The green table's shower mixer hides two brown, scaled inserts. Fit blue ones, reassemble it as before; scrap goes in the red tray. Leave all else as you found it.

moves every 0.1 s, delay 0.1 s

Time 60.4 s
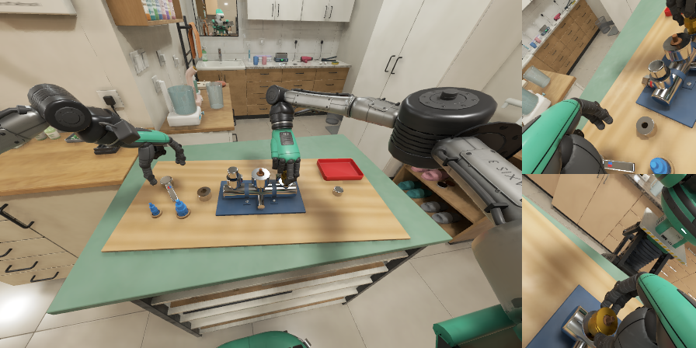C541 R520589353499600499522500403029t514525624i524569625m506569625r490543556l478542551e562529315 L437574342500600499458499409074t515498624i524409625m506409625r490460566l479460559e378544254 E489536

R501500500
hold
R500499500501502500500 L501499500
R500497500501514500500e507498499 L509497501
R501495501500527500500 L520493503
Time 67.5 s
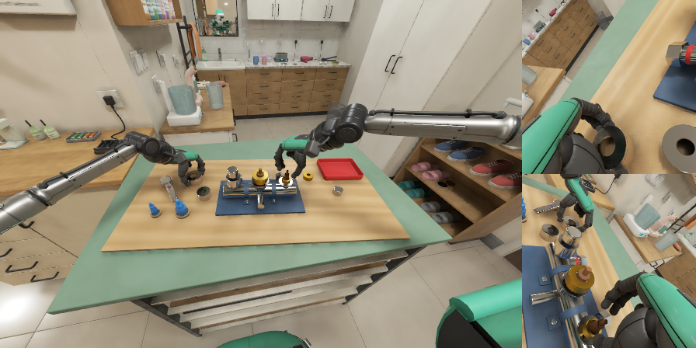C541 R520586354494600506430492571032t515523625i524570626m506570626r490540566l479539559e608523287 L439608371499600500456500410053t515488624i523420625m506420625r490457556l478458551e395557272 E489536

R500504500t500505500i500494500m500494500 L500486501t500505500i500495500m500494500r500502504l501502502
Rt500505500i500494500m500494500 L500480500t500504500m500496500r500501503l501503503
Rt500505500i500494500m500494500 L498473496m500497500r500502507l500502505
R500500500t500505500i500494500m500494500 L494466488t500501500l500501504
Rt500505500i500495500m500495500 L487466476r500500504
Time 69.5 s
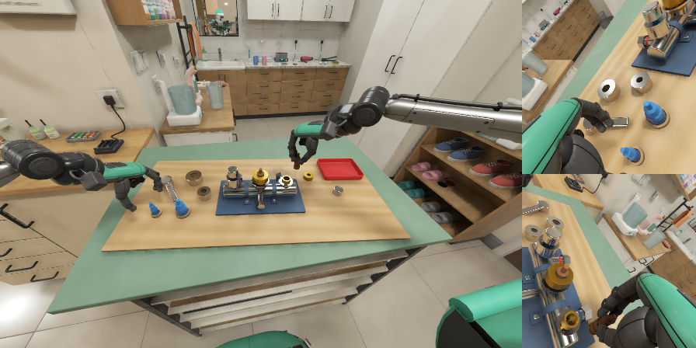C541 R532575359494600507434490575006t515535624i524556625m506557625r490541558l479540552e614524280 L419593335500600499458499409064t515493624i523414625m507414625r490460566l478461560e372546237 E489536

R553504525499505500500r500501499l500501499
R553507525500505500500
R552510525500505500500
R551512524500505500500r500501499
R550514524500505499500e500503500
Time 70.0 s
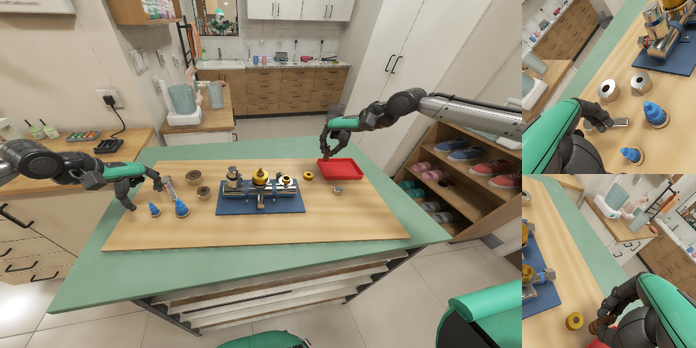C541 R559579371494600507441490580006t515535624i524556625m506556625r490542557l478541551e617529276 L419593335500600499458499409064t515493624i523414625m507414625r490460566l478461560e372546237 E489536

R550518524500505499500e499501502
R548523523501505500500e497501506
R544529521501505500500
R534533516501505499500
R521537510500504499500
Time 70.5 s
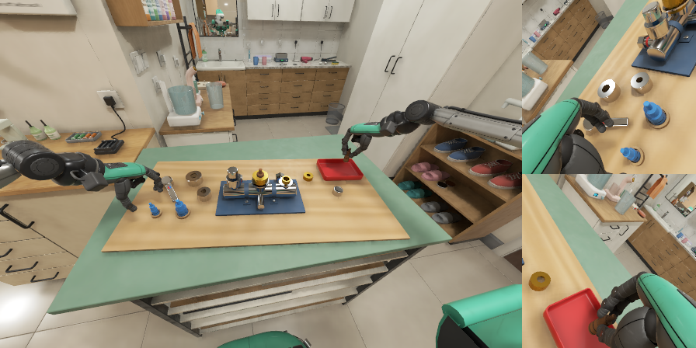C541 R582591382495600508448490585006t515535624i524556625m506556625r490542556l478541551e615531279 L419593335500600499458499409064t515493624i523414625m507414625r490460566l478461560e372546237 E489536

R509533504500503500500
R503526501
R500515500
hold
hold
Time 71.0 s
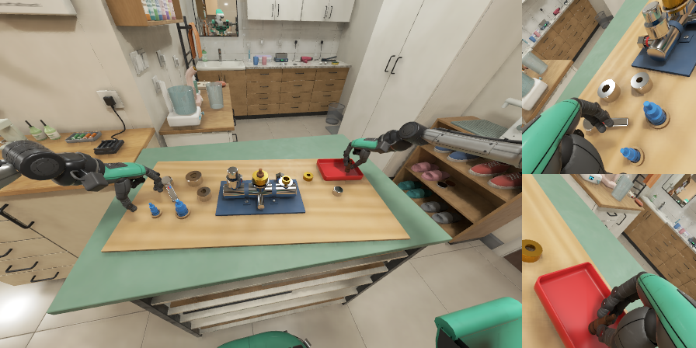C541 R586604384495600508451491586006t515535624i524556625m506556625r490542556l478541551e614534282 L419593335500600499458499409064t515493624i523414625m507414625r490460566l478461560e372546237 E489536

hold
R500500500
Rt501508498i499496499m500495498r500501500 L500501499501500500500t500497500i500503500m500503500
Rt500503499i500499499m500498499r500501500 L500509498504500499500t500495500i500505500m500505500
R500499500500501500500t500499500i500501500m500501500r500499500 L501518496507500497500t500495500m500505500
R500499499500502500500t500499500r500499500 L501522496507500497500t500495500i500505500m500505500
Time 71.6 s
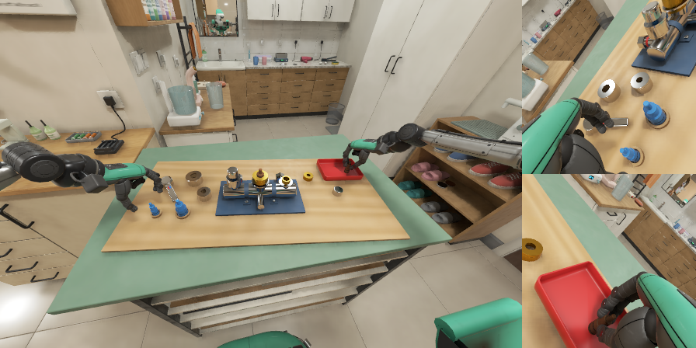C541 R586604384495600508451491586007t515534624i524556625m507557625r490543556l478541551e613534281 L419596335501600503458503409057t515490624i523418625m507418625r490460566l478461560e372547234 E489536

Rt500498500i500502500m500502500 L501520497t500496500i500505500m500505500
R500500500500501500500t500498500i500503500m500503500 L500514499502500499500t500496500i500505500m500505500
R500499500500501500500t500494500i500508500m500508500r500500501l500499501 L500508499t500496500i500505500m500505500
R500495500t500489500i500513500m500512500r500498503l501497503 Lt500496500i500505500m500505500
R500488500t500484500i500516500m500516500r500499506l500498505 Lt500496500i500505500m500505500
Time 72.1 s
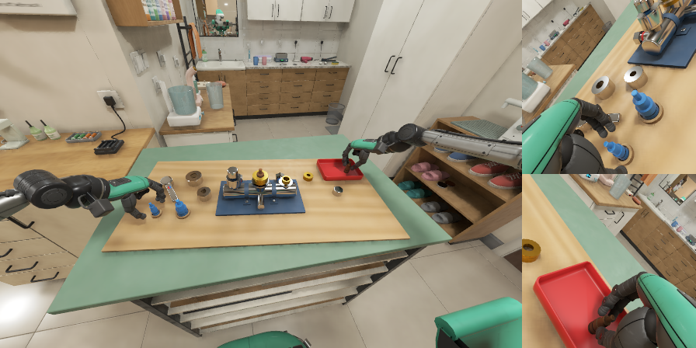C541 R586603384495600508453491588018t515530624i524562625m506563625r490542557l478541551e614533281 L419603334503600508458509410044t515484624i523425625m506425625r490460566l478461560e372548232 E489536

R500479500t500482500i500518500m500517500 Lt500496500i500505500m500505500
R499472498500501500500t500481500i499518500m500518500r500500503l500500503 Lt500496500i500505500m500505500
R496463493499506500500t500488500r500500502 Lt500496500i500505500m500505500
R490457487498511500500t500494500r500500502l500500502 Lt500496500i500505500m500505500
R484457477496516500500i500502500 Lt500495500i500505500m500505500
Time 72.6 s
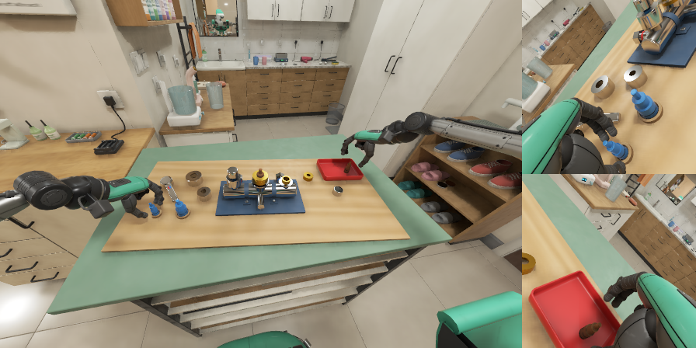C541 R585590382496600508457491590066t515506624i523587625m507587625r490540563l479539557e617531276 L419603334503600508458509410030t515478624i523433625m506433626r490460566l478461560e372548232 E489536

R479462470495519499500r500500502l500500502 Lt500495500i500505500m500506500
R477470468495521499500r500500502 Lt500495500i500505500m500506500
R478478470496522498500l501500502 Lt500495500i500505500m500506500
R483489477496519498500 Lt500495500i500505500m500506500
R488497484497515499500 Lt500495500i500505500
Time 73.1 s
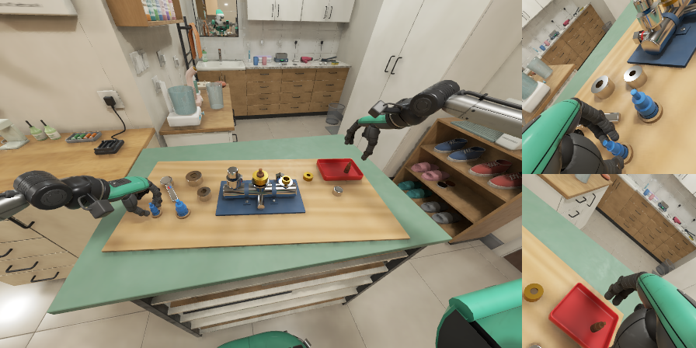C541 R575575369499600503490497599068t515505624i524588625m507588625r490541566l479539559e620531269 L419603334503600508458509410015t515471625i523440626m506442626r490460566l478461560e372548232 E489536

R494502492497508500500 Lt500495500
Lt500495500
R500501500499500500500 Lt500497499i500502499m500503499
L500498500t500493497i499504498m500505497r500499498l501499498
L500490500t501489496i499506497m499507496r500500497
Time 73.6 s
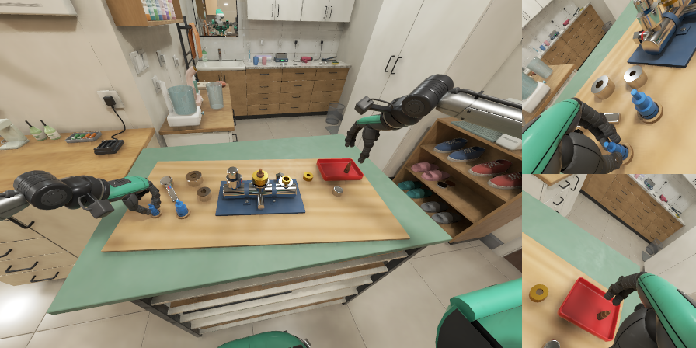C541 R573575366500600500500500600068t515505624i524588625m507588625r490541566l479539560e619531270 L419603334503600508458509410008t515467625i524443626m507445626r490460566l478461560e372548232 E489536

L501479501m499506497l501500497
L508464502r500500497l501500497
L518453504i499505499r500500497
L531451507l500500498
L541456509r500500497l500500498
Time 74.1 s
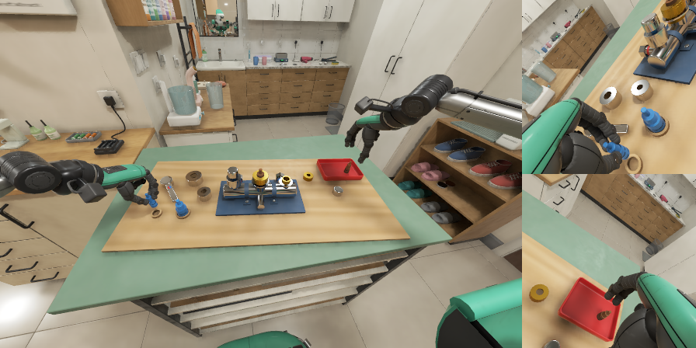C541 R573575366500600500500500600068t515505624i524588625m507588625r490541566l479539560e620531270 L423591335503600508458509410006t516466624i524445625m506446625r490460562l479460556e372546234 E489536

R500500500 L548463510e510499538
Re500497500 L551468511m500504498r500499497l500499498e514498543
L554472511e518498545
L556475512e523499547
L557479511500501499500r500499498l500499498e527497546
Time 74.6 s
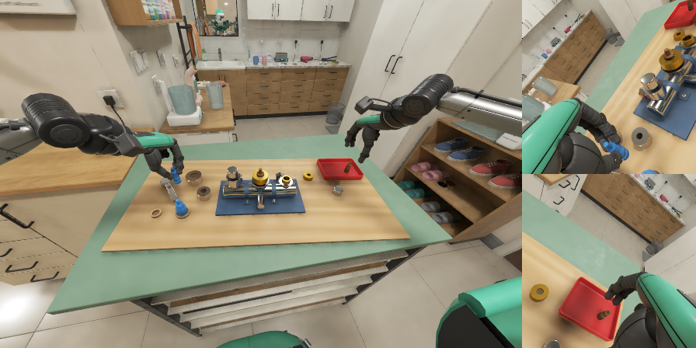C541 R573575366500600500500500600068t515505624i524588625m507588625r490541566l479539560e619530270 L446572339503600508458509410006t516466624i524445625m506446625r490459558l478460553e378545252 E489536

L558483512e530496545
L559485512
L559488512r500498499
L559491512
L560495512
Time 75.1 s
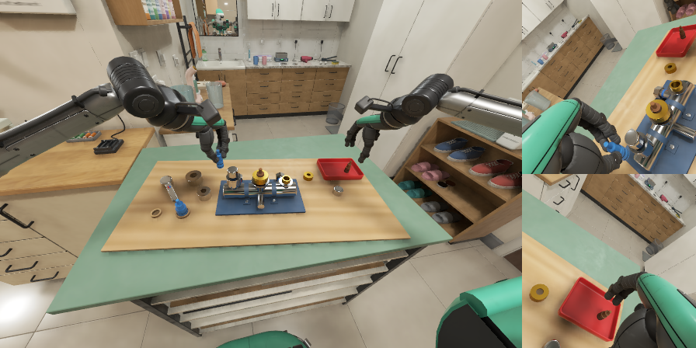C541 R573575366500600500500500600068t515505624i524588625m507588625r490541566l479539560e619530270 L475564345504600508457508410006t516466624i524445625m506446625r490458556l478459551e394543275 E489536

L560500512e546494530
L560506511e547495526
L558513511e546499521
L554523511e544506516
L543532509e536511510
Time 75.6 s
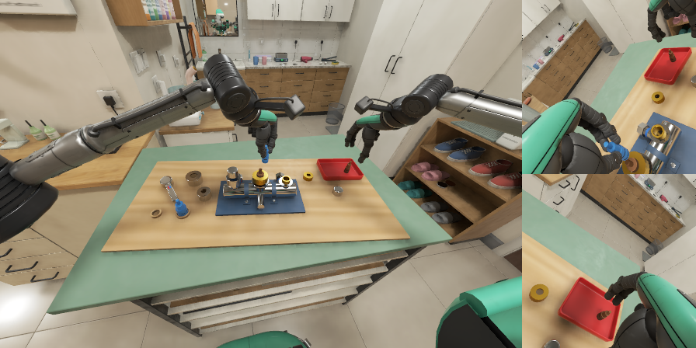C541 R573575366500600500500500600068t515505624i524588625m507588625r490541566l479539560e619530270 L507566351503600507457508410006t516466624i524445625m506446625r490457556l478459551e422541291 E489536

L531538506e526515505
L517534503
L507525501
L501514500
hold
